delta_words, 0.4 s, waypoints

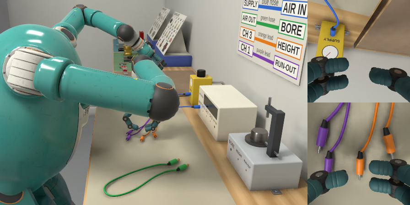R -35 475 1030, -1 100 1, 100 1 -4, 23, tips 0 -21 129, 12 19 130, -12 19 130. L 40 339 1442, 67 67 32, -40 -4 92, 23, tips 0 21 130, 12 -19 131, -12 -19 131. Base. Camera 512, 1 34 94, 100 -2 0

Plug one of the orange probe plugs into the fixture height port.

R left 1 down 36 away 2 tipaway 0 open 1t500500500i500500500m500500500 L right 0t500500501i500500500m500500500
